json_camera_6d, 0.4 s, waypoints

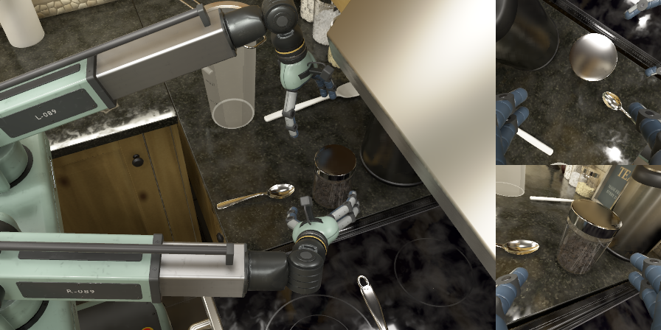R 159 88 1151, 25 -39 89, 91 -21 -35, 116, tips 0 -67 145, 12 66 146, -12 66 146. L 135 -115 1167, 31 68 66, -60 68 -41, 114, tips 0 66 145, 12 -65 147, -12 -65 147. Camera 1045, -5 -64 -77
{"right": {"position": [0.159, 0.088, 1.151], "rotation": [-0.319, -0.898, -0.302, 0.913, -0.206, -0.353], "gripper": 0.116, "thumb": [0.000, -0.067, 0.145], "index": [0.012, 0.066, 0.146], "middle": [-0.012, 0.066, 0.146]}, "left": {"position": [0.135, -0.115, 1.167], "rotation": [0.732, 0.270, -0.626, -0.604, 0.681, -0.413], "gripper": 0.114, "thumb": [0.000, 0.066, 0.145], "index": [0.012, -0.065, 0.147], "middle": [-0.012, -0.065, 0.147]}}

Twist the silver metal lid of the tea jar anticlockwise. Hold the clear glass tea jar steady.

{"right": {"position": [0.166, 0.087, 1.206], "rotation": [0.015, -0.754, -0.657, 0.938, 0.238, -0.252], "gripper": 0.116, "thumb": [0.000, -0.067, 0.145], "index": [0.012, 0.066, 0.146], "middle": [-0.012, 0.067, 0.146]}, "left": {"position": [0.167, -0.053, 1.170], "rotation": [0.645, 0.206, -0.736, -0.687, 0.579, -0.440], "gripper": 0.115, "thumb": [0.000, 0.066, 0.146], "index": [0.012, -0.065, 0.147], "middle": [-0.012, -0.065, 0.147]}}
